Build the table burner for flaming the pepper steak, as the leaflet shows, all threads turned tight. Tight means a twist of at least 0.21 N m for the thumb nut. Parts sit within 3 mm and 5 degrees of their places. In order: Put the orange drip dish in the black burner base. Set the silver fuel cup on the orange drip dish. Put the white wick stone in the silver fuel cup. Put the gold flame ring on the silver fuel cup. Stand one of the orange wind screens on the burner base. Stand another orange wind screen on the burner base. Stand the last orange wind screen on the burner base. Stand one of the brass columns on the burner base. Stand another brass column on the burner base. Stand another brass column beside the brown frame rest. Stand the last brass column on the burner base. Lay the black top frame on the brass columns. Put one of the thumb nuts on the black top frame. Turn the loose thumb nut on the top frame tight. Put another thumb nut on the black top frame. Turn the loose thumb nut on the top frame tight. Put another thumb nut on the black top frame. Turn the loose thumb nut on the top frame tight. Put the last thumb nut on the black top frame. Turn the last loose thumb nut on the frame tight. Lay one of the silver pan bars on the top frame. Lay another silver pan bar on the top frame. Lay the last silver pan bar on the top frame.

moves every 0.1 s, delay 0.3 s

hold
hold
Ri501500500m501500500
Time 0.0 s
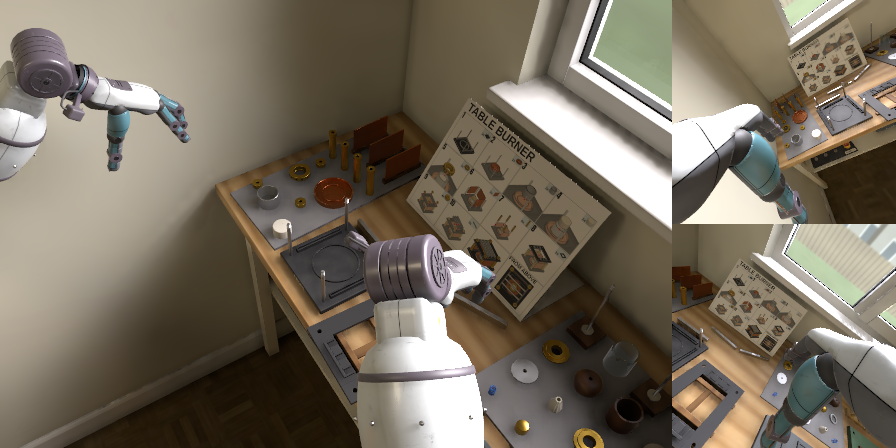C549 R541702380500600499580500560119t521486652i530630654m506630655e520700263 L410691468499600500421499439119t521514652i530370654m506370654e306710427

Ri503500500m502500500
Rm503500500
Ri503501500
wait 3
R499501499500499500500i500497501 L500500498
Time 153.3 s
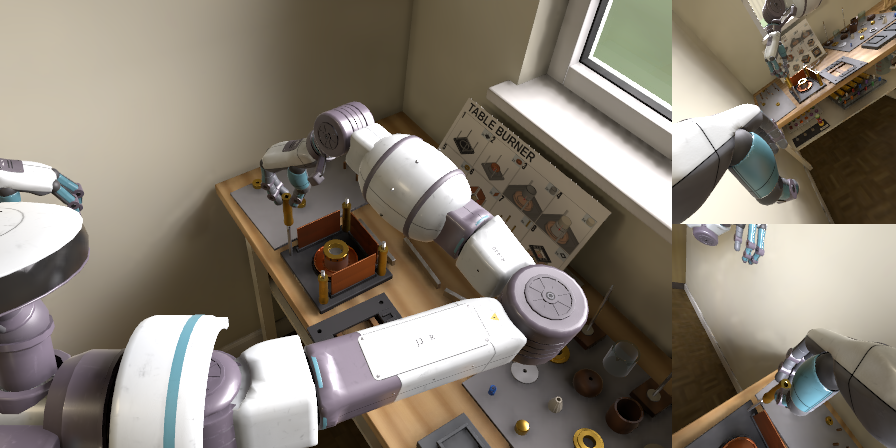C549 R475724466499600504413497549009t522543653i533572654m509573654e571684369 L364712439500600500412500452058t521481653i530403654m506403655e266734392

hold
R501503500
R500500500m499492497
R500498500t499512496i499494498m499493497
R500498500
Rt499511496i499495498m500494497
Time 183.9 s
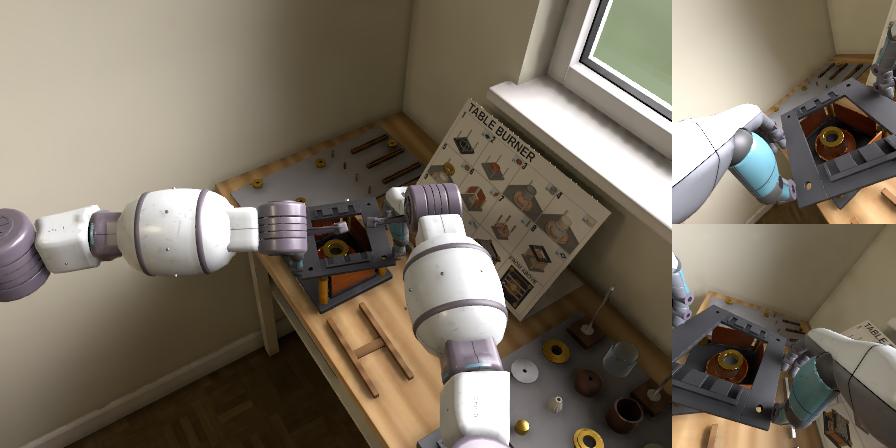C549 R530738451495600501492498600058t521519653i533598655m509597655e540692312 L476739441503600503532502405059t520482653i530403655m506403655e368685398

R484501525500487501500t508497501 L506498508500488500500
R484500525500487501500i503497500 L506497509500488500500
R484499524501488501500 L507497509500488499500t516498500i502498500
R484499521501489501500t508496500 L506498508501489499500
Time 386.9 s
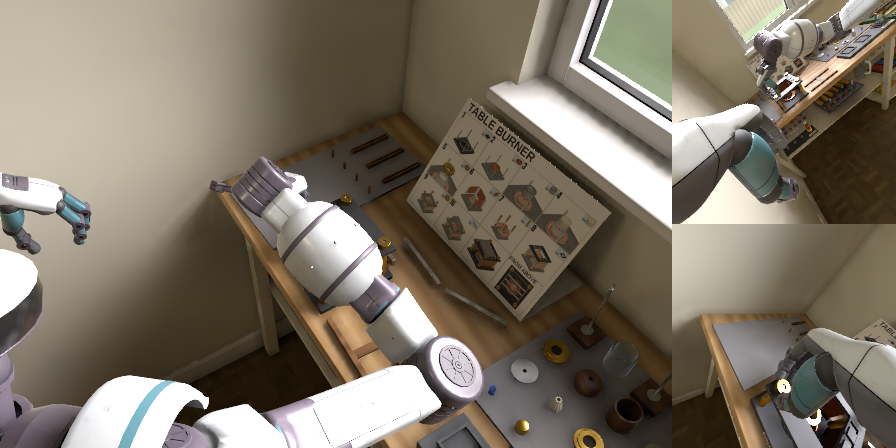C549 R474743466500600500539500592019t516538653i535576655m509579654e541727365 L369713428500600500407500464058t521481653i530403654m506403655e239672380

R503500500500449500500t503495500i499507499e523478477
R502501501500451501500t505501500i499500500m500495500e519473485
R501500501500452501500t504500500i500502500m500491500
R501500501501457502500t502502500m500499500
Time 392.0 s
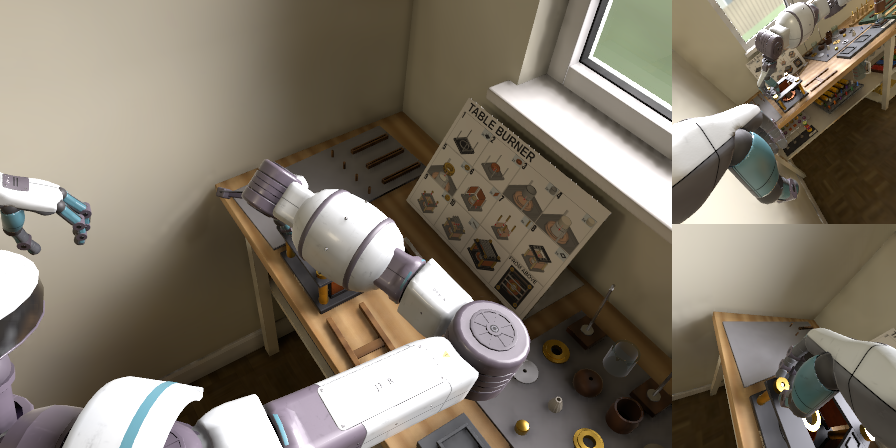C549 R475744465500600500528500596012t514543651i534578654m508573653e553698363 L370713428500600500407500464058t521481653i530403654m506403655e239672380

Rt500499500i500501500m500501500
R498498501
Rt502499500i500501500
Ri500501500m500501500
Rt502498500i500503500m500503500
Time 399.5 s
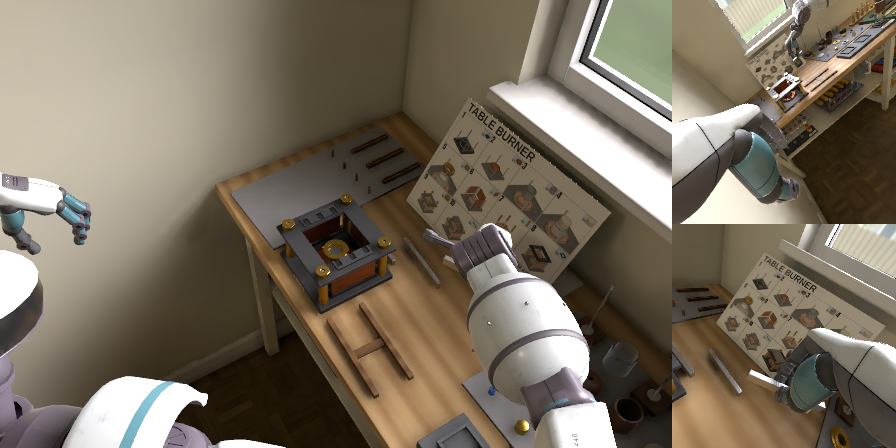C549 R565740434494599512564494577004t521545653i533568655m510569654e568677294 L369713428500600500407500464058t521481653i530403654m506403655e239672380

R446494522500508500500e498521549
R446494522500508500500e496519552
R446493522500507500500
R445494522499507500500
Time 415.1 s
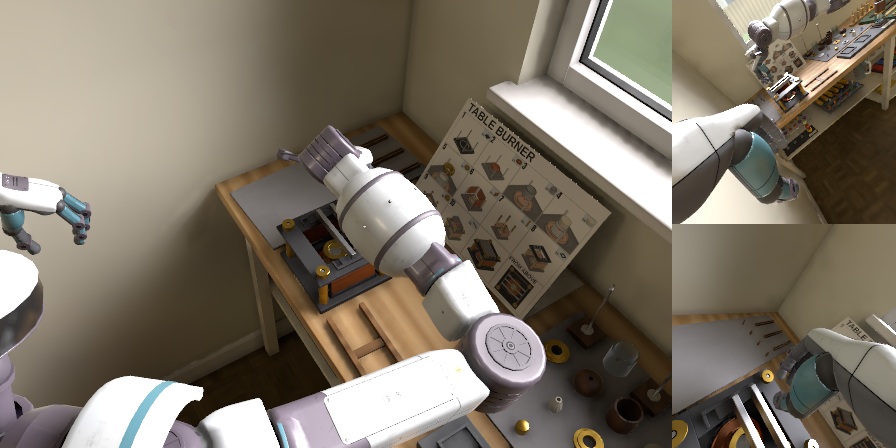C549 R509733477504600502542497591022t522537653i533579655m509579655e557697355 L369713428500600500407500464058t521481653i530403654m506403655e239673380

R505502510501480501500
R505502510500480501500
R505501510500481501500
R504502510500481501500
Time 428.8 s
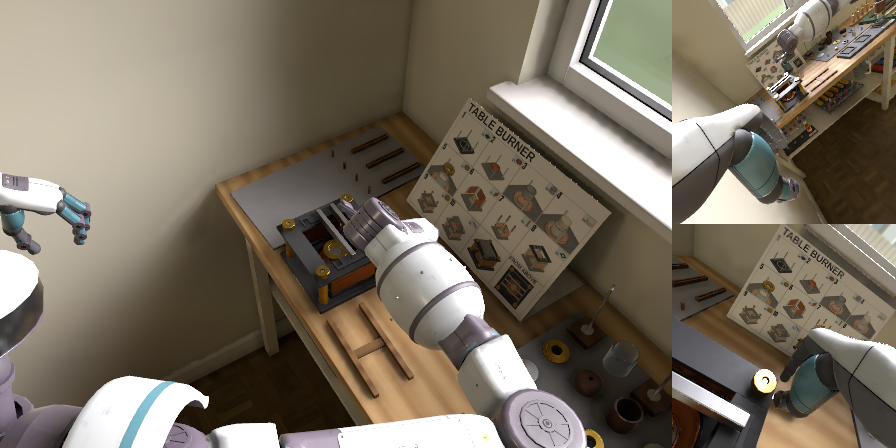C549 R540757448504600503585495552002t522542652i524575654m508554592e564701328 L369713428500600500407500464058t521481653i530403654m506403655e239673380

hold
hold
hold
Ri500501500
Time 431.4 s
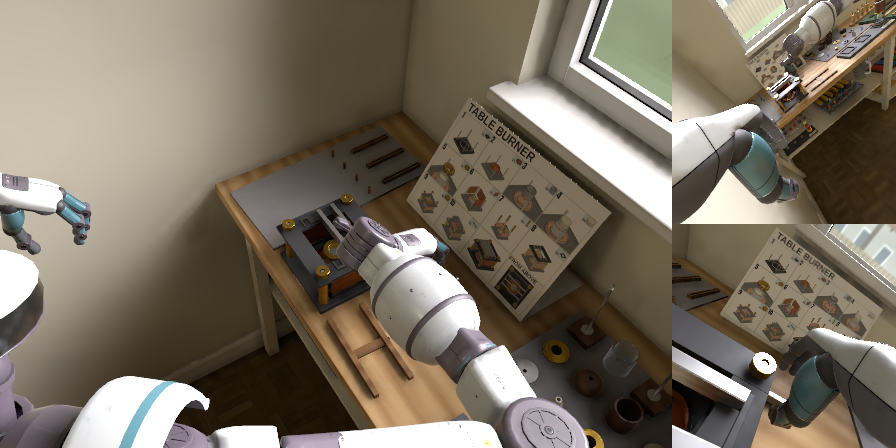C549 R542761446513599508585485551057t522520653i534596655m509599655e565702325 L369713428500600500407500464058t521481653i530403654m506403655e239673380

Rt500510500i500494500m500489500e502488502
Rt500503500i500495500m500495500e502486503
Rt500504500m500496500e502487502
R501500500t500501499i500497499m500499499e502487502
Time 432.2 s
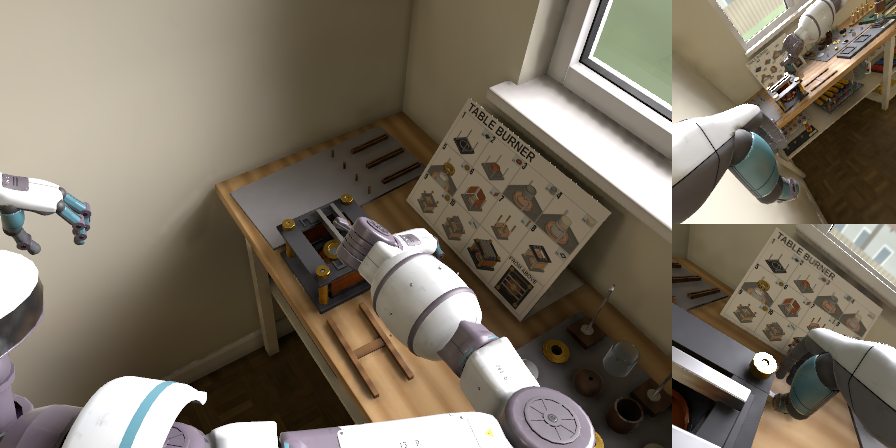C549 R542761446513599508585485551022t522536653i534578654m509579654e566695327 L369713428500600500407500464058t521481653i530403654m506403655e239672380

Rt500499500i500501501m500501500e501487503
hold
Re500489504
Re500488504
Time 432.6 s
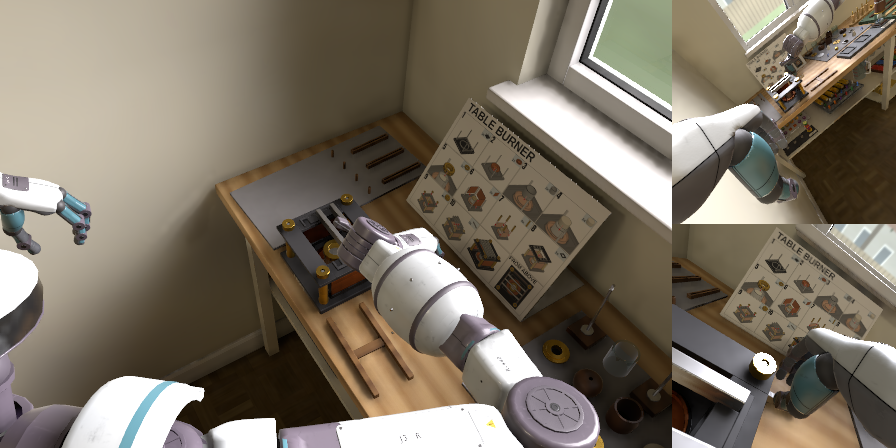C549 R542761446513599508585485551015t522541652i533576654m509577654e566690328 L369713428500600500407500464058t521481653i530403654m506403655e239672380

R500499501e500486505
R500500500500500499500e500489504
R500500500e500493503
hold
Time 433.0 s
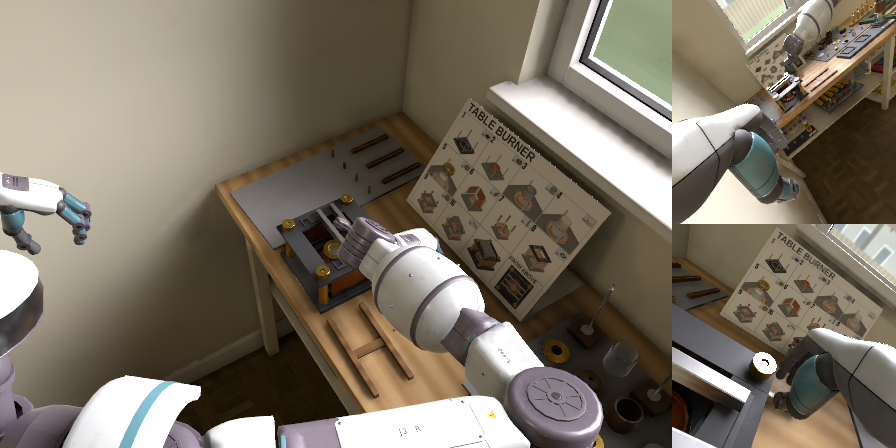C549 R542761446513599508585485551021t522537653i534579655m509579654e566685329 L369713428500600500407500464058t521481653i530403654m506403655e239672380

hold
hold
R499507500
R499514500500500501500
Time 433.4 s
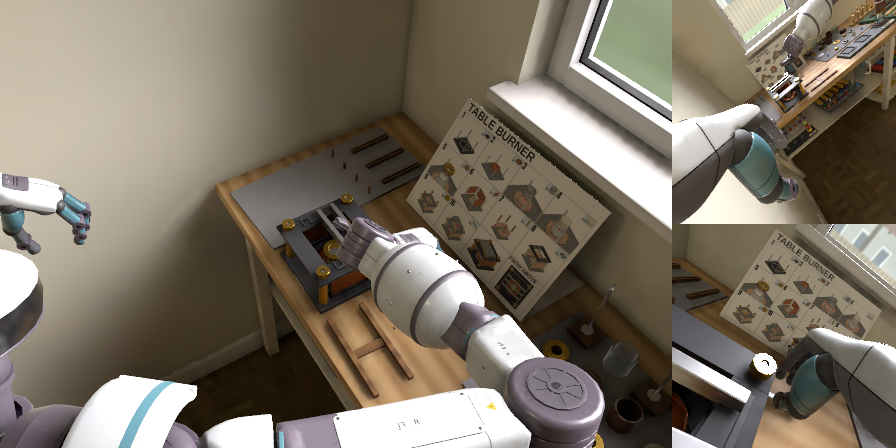C549 R542761446514599508585484551021t522537653i534579655m509579654e566683330 L369713428500600500407500464058t521481653i530403654m506403655e239673380

R499520500
R500519500
R499517499
R500512499
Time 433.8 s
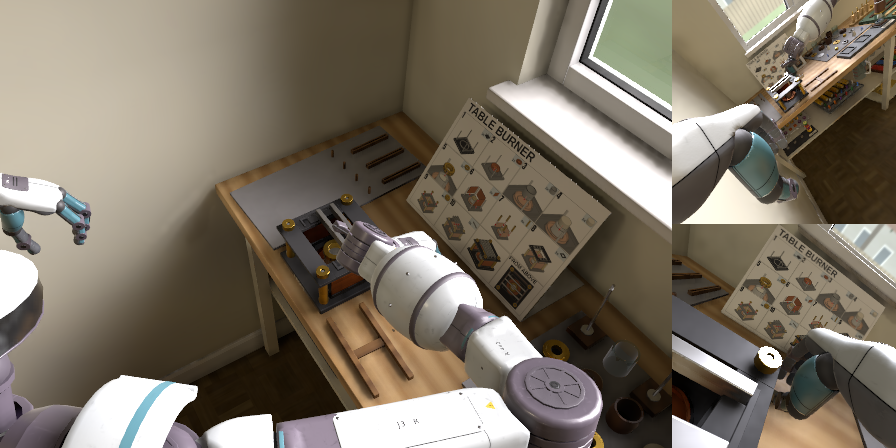C549 R542765446513599508585485551021t522537653i534579655m509579654e566685331 L369713428500600500407500464058t521481653i530403654m506403655e239673380

R500506500
hold
hold
Rt500499501
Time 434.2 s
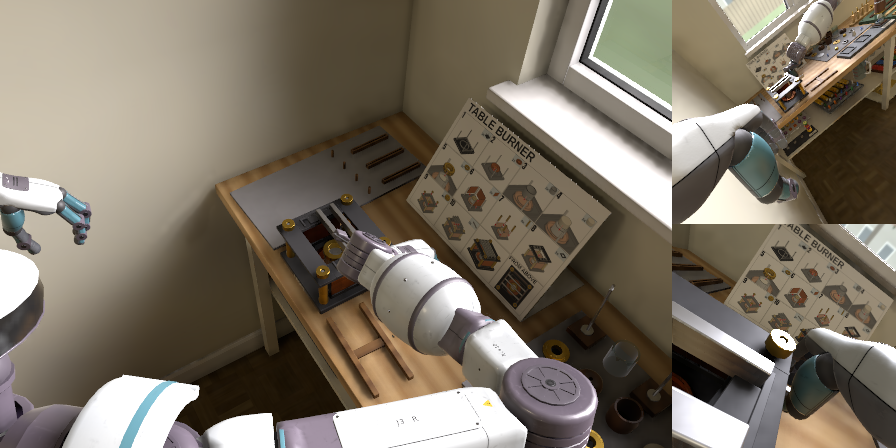C549 R542770446513599508585485551021t522537653i534579655m509579654e566686331 L369713428500600500407500464058t521481653i530403654m506403655e239672380

hold
R500501500
R500500500
Rt500503500i500496500m500497500
Rt500505500i500495500m500496500
Ri500495500m500496500
Rt500505500i500495500m500496500
Rt500504500i500495500m500496500
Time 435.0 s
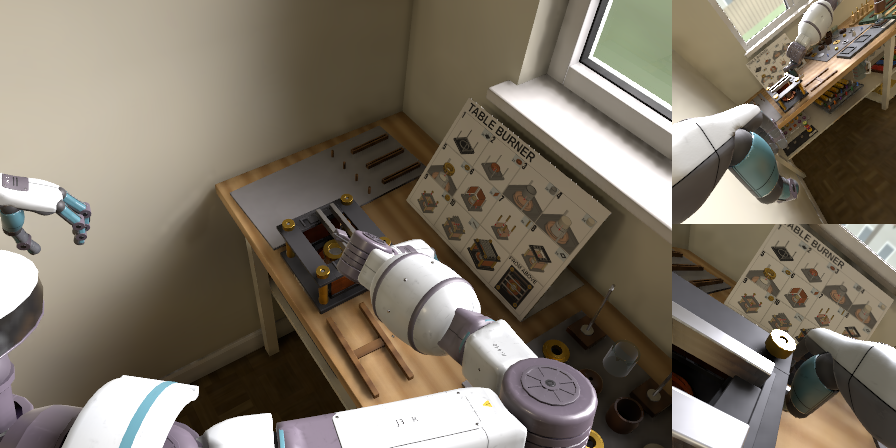C549 R542770446513599508585485551018t521538653i534577655m509578654e566686331 L369713428500600500407500464058t521481653i530403654m506403655e239673380

R500499500t500504500i500494500m500496500
Rt500499500i500499500m500496501
Rm500495500
Rt500508498i499495498m500498499
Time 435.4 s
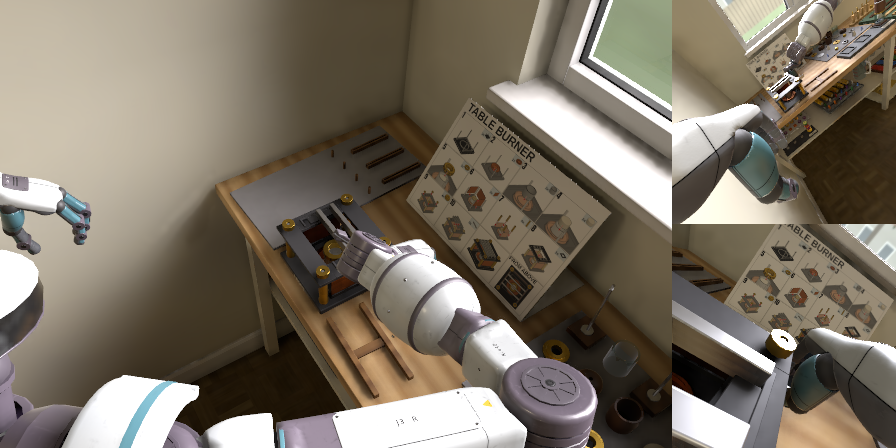C549 R542770446513599508585485551008t522543654i534571655m509573654e566686331 L369713428500600500407500464058t521481653i530403654m506403655e239673380

Rt502521493i498489496m499494496
Rt503532487i497484494m499490493
Rt504532486i497483493m499487493
Rt504531487
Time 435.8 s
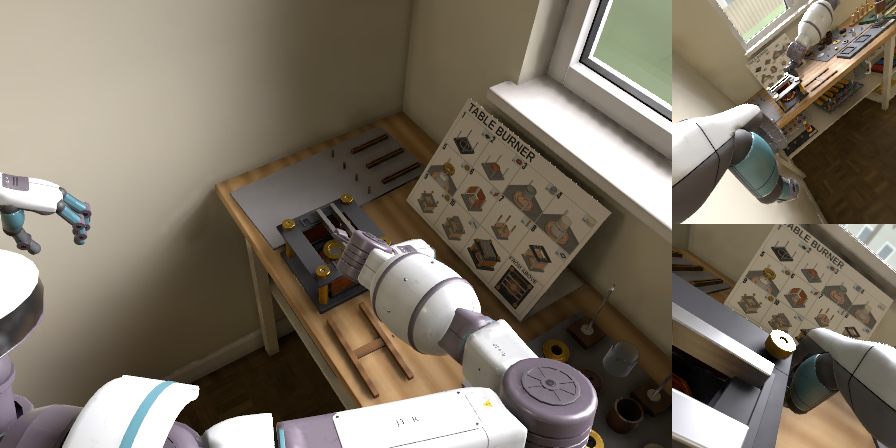C549 R542770446513599508585485551006t522543654i534570655m509570655e566686331 L369713428500600500407500464058t521481653i530403654m506403655e239673380

hold
hold
R500489500
R500477500
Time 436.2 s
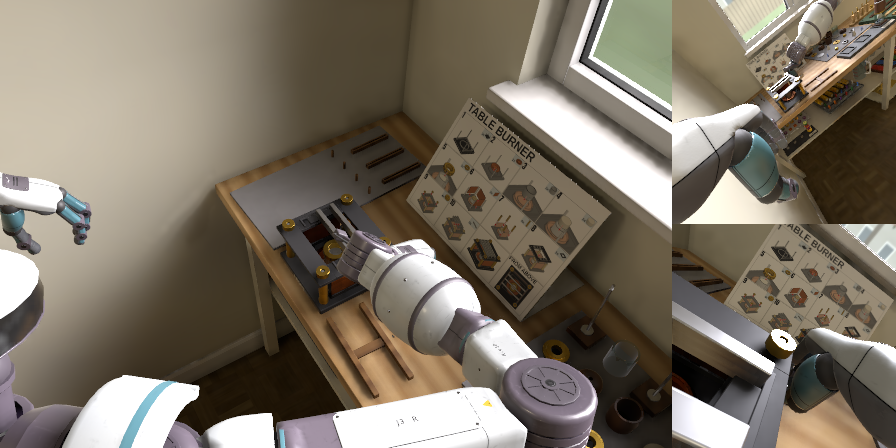C549 R542770446513599508585485551004t521546653i535569655m509571654e566686331 L369713428500600500407500464058t521481653i530403654m506403655e239673380

R500460500e502488493
R500450499e502483493
R499444500
R495446500
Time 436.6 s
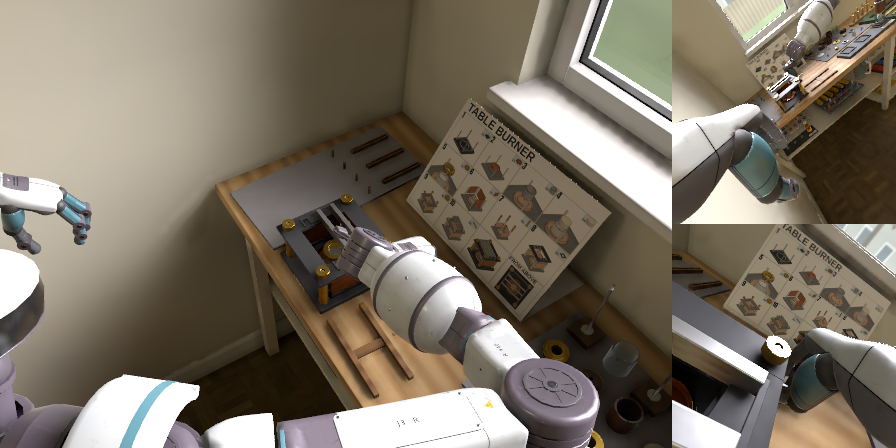C549 R542765446513599508585485551004t521546653i535569655m509571654e566684330 L369713428500600500407500464058t521481653i530403654m506403655e239673380

R485450503
R473456505
R459469507e494491528
R450482508e491493537
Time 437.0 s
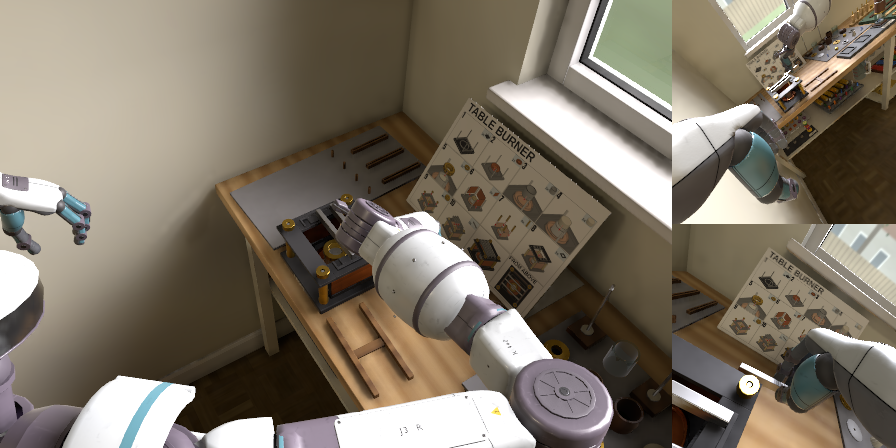C549 R541744446513599508585485551004t521546653i535569655m509571654e567679328 L369713428500600500407500464058t521481653i530403654m506403655e239673380

R445491508e489495541
R445494508e487498543
R445494509e485497544
R446498508e482499546
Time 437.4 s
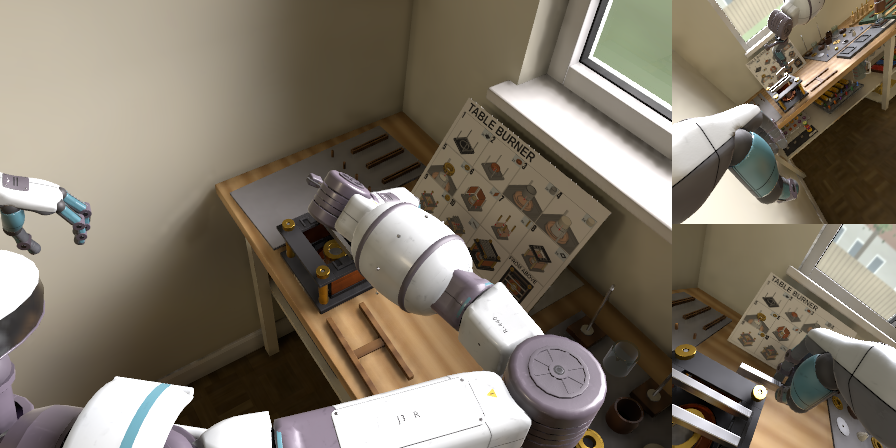C549 R524733448513599508585485551004t521546653i535569655m509571654e564676341 L369713428500600500407500464058t521481653i530403654m506403655e239673380

R450501508e481500543
R458509506t505531487e483504536
R475516503e489506522
R491520501e496508508
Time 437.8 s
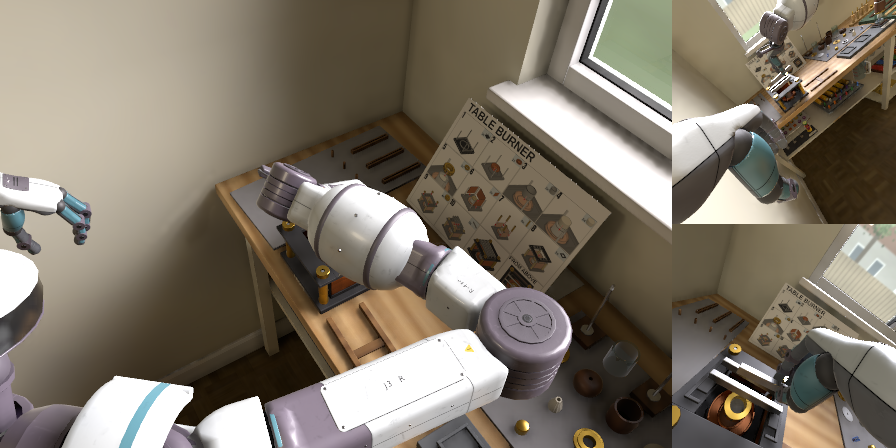C549 R503731452513599508585485551004t521546653i535569655m509571654e557676359 L369713428500600500407500464058t521481653i530403654m506403655e239672380

R500513499500500501500e500505500
hold
R500500499
hold
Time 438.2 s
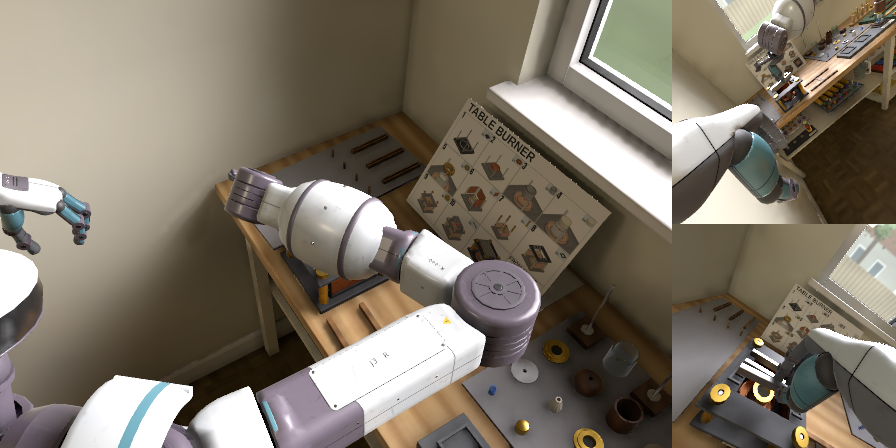C549 R494737453513599508585485551004t521546653i535569655m509571654e554678365 L369713428500600500407500464058t521481653i530403654m506403655e239672380

hold
hold
hold
R499502499499502499500
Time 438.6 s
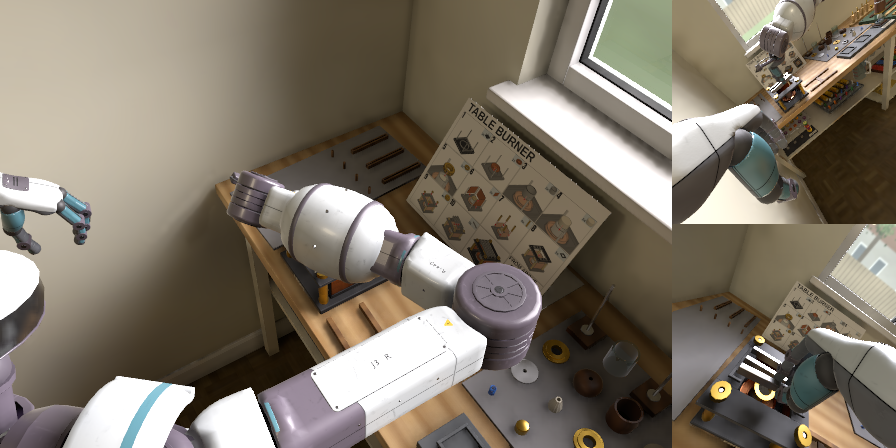C549 R494738453512599508585485551004t521546653i535569655m509571654e554678364 L369713428500600500407500464058t521481653i530403654m506403655e239673380

R497504498498504498500
R496505499498504499500t506531487i495483493
R498505500
R501504500499501500500
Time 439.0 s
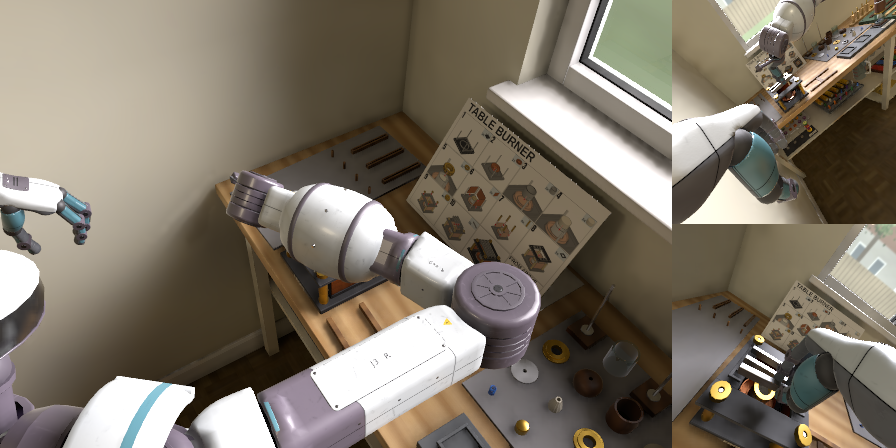C549 R494739452514599507586485549004t521546653i535569655m509571654e553679366 L370713428500600500407500464058t521481653i530403654m506403655e239673380

R503502500
R502500501
R500501502501500500500
R498501502
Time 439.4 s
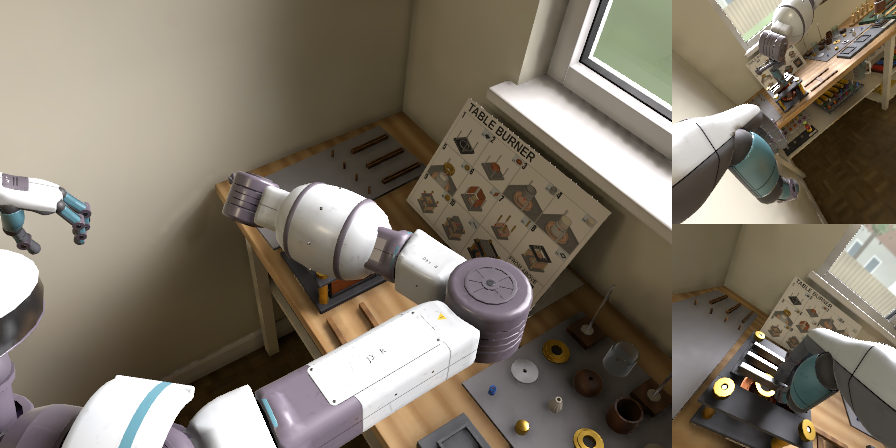C549 R493740452514599505587485547004t522546653i534569655m509570654e552680368 L369713428500600500407500464058t521481653i530403654m506403655e239673380

R497501502502500501500
R498501501503500502500
R499502499503500502500
R500502500
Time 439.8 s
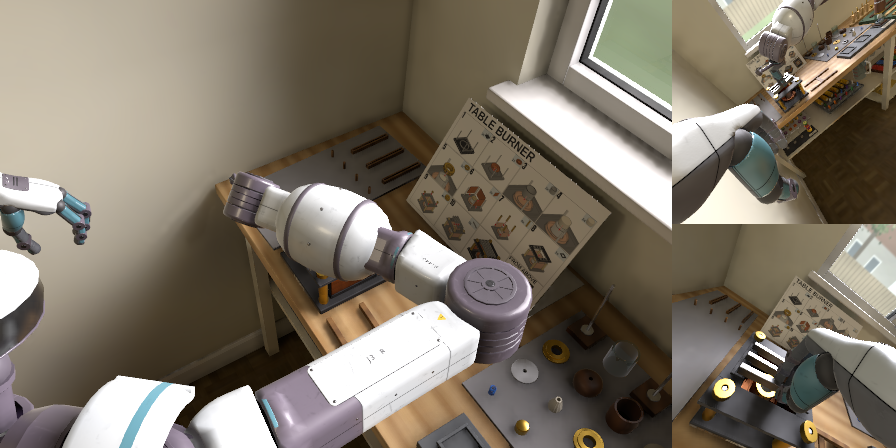C549 R493741453514599506587485547004t521546653i534569655m509570654e552680368 L369713428500600500407500464058t521481653i530403654m506403655e239673380

R501502501502500501500
R501502500
R501503499
hold
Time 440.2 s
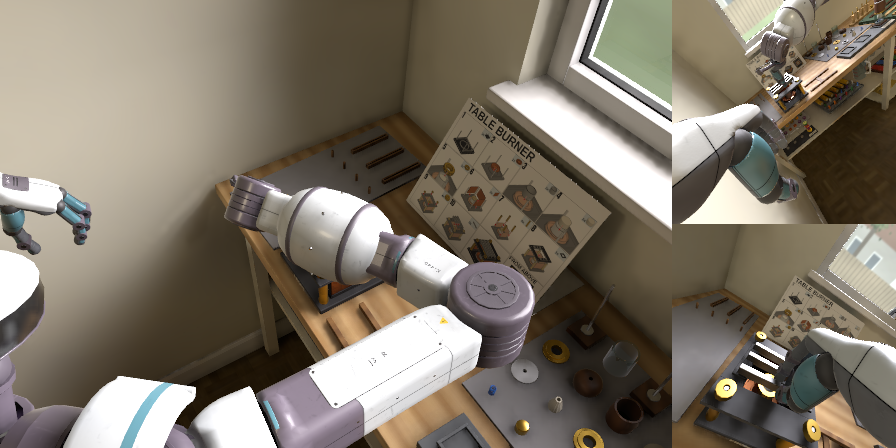C549 R493742453512599509587485546004t521545653i534569655m509570654e553681366 L369713428500600500407500464058t521481653i530403654m506403655e239673380

R500501499
hold
hold
hold
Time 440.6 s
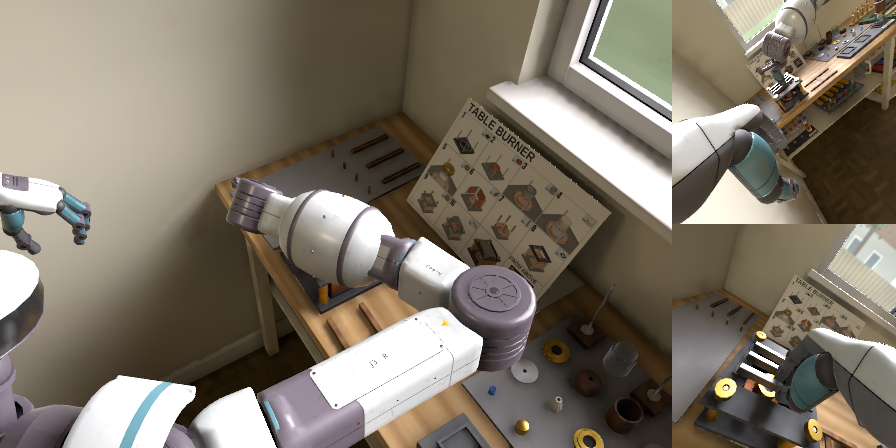C549 R493742453512599510587485546004t521545653i534569655m509570654e553681366 L369713428500600500407500464058t521481653i530403654m506403655e239673380

Rt503516495i498491497m499493497
R500500500t499500500i500499500m500499500
Rt500499500i500501500m500501500
hold
Rt500500499i500501499m500501499
Ri500501500m500501500
Rt500498500i500502500m500503500
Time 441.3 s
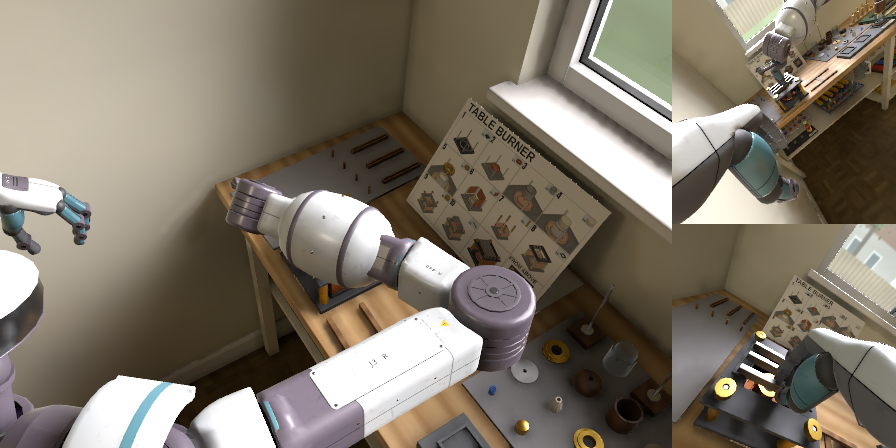C549 R493742453512599510587485546007t521543653i534570655m509572654e553681366 L369713428500600500407500464058t521481653i530403654m506403655e239673380

R500498500m500503500
R501489500m500503500
R502479499500499500500i500502500m500504500e503490495
R511474496500495501500t501496500i500506500m500505501e509485482
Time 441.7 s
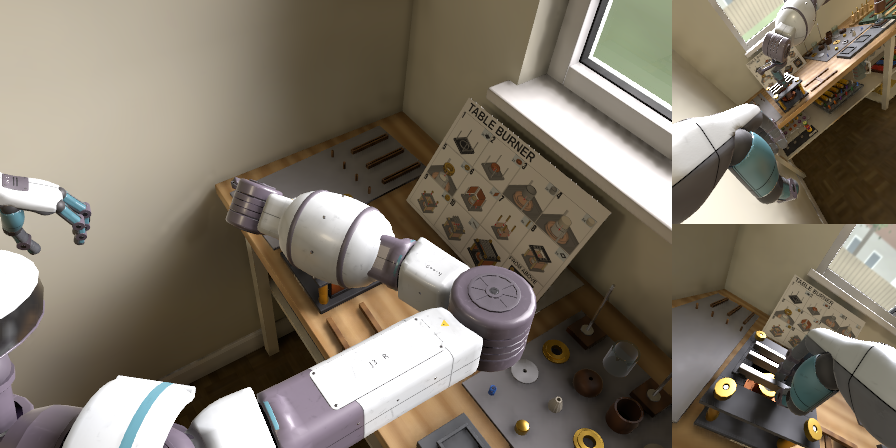C549 R493742453512599510587485546010t521542653i534572655m509573654e553681366 L369713428500600500407500464058t521481653i530403654m506403655e239673380

R521475491499490501500t500492500i500509500m500508501
R534481486497486501500t500490500i500511500m500510501
R542484483497482502500t500489500i500511500m500511500
R546488482497480502500t500489500i500511500m500511500
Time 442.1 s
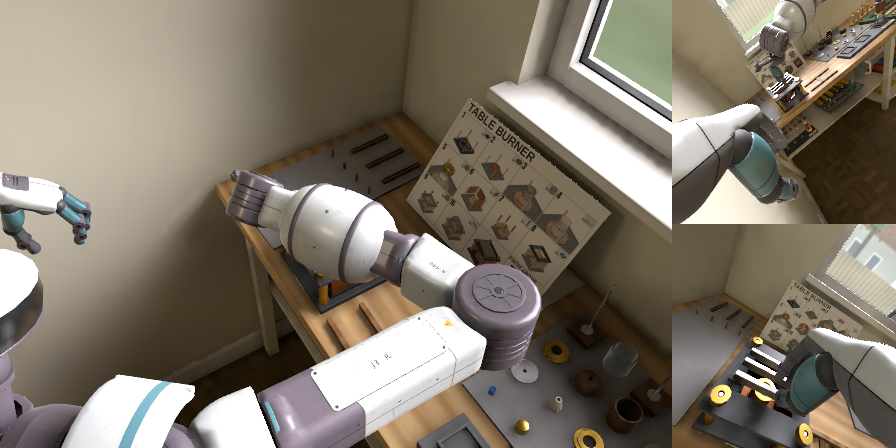C549 R496735452511599510586486550017t521539653i534576655m509578654e557677359 L369713428500600500407500464058t521481653i530403654m506403655e239672380

R545489482497480502500t500492500i500508500
R544489482497480502500t500495500m500503500
R545489483497480502500
R545489482497480502500
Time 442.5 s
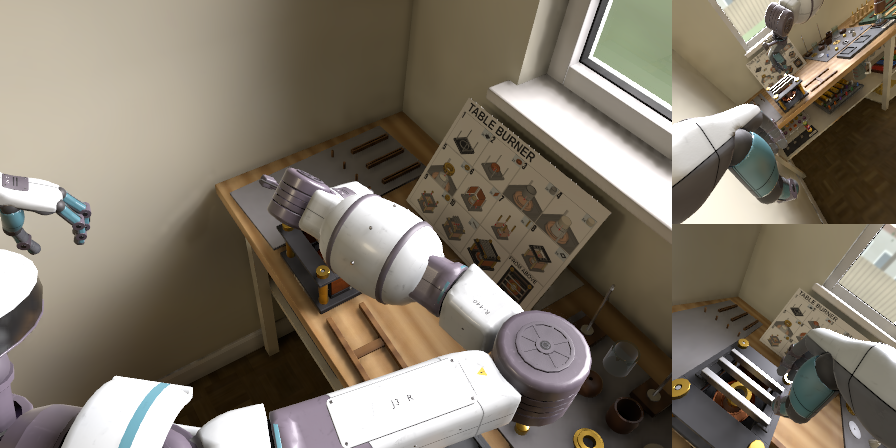C549 R512729445507599507571490570044t521526653i534590655m509592655e566676333 L370713428500600500407500464058t521481653i530403654m506403655e239672380

R545489482498481502500
R545489483498481502500
R543490484497481502500
R534491487498485502500
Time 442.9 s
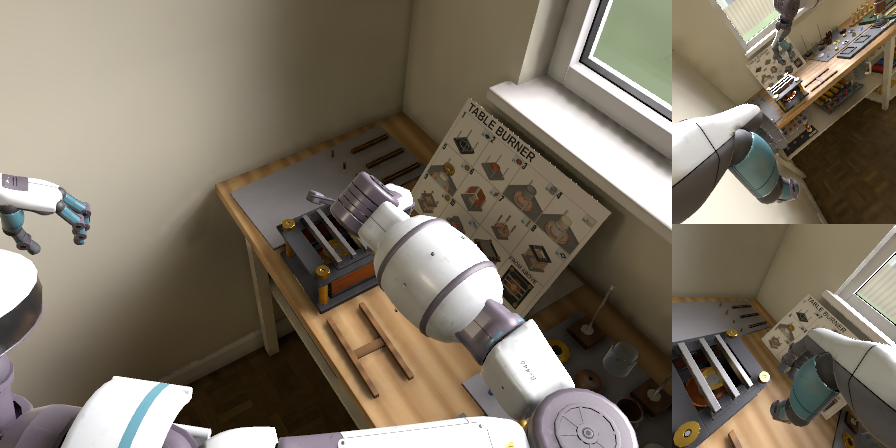C549 R529724438503600503549495587049t521523653i534593655m509593655e569676308 L369713428500600500407500464058t521481653i530403654m506403655e239672380

R523494491498490501500
R512497496499494501500
hold
R500501500500500500500
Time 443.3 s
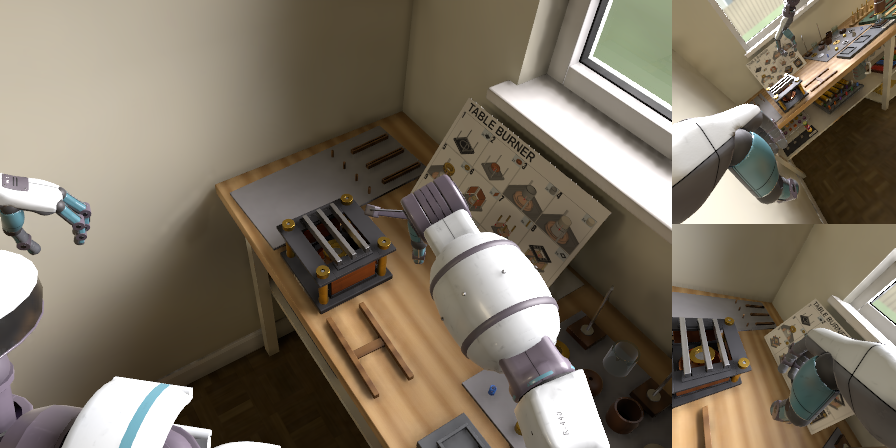C549 R544721432500600501528499596049t521523653i534593655m509593655e568676296 L369713428500600500407500464058t521481653i530403654m506403655e239672380

hold
hold
hold
hold
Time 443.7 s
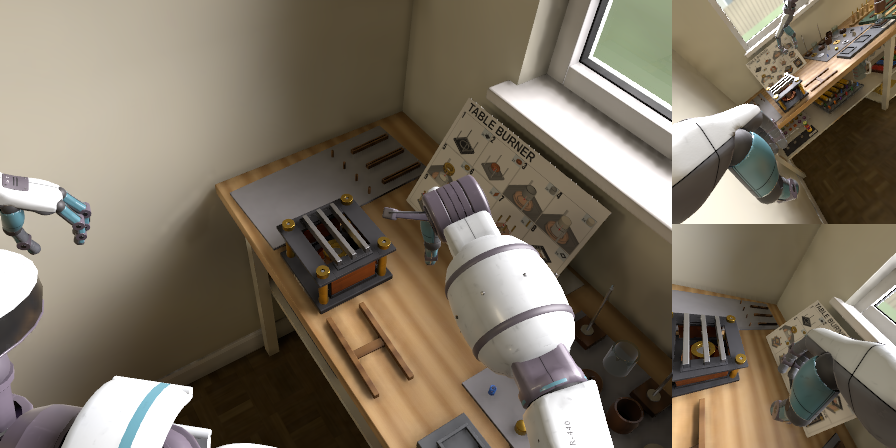C549 R546720431500600500524500597049t521523653i534593655m509593655e568676295 L369713428500600500407500464058t521481653i530403654m506403655e239672380

hold
hold
hold
hold
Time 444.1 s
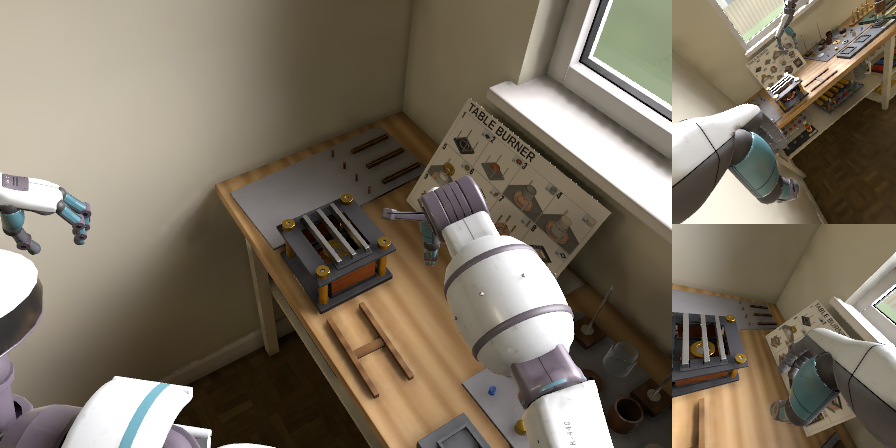C549 R546720431500600500524500597049t521523653i534593655m509593655e568676295 L369713428500600500407500464058t521481653i530403654m506403655e239672380

hold
hold
hold
hold
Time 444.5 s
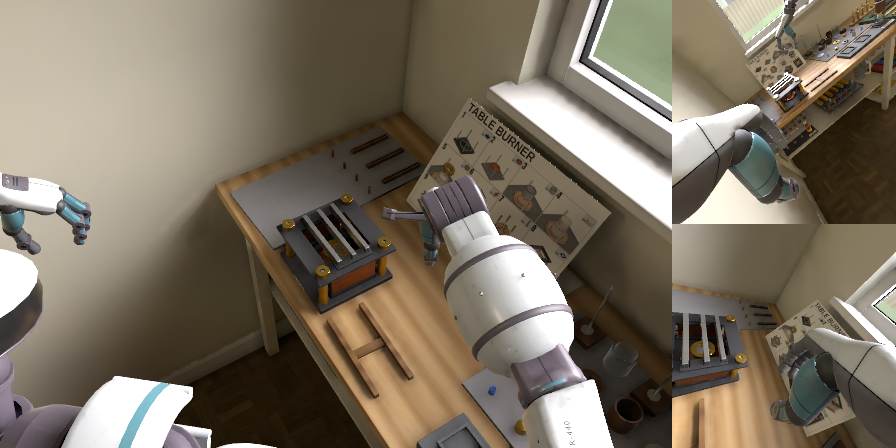C549 R546720431500600500524500597049t521523653i534593655m509593655e568676295 L369713428500600500407500464058t521481653i530403654m506403655e239672380

done
